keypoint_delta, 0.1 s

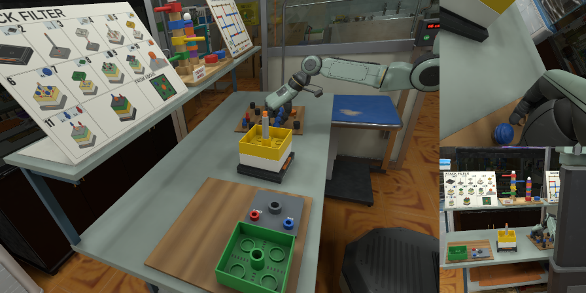R 187 456 931, -5 96 27, -98 -1 -17, 20, tips 19 29 149, 20 84 150, 8 53 90, -13 48 79. Base. Camera 494, -6 50 86, 99 12 0

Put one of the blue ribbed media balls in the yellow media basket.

R500504500500500500500500500t500500500i500500500m500500500r500500500 B500500500
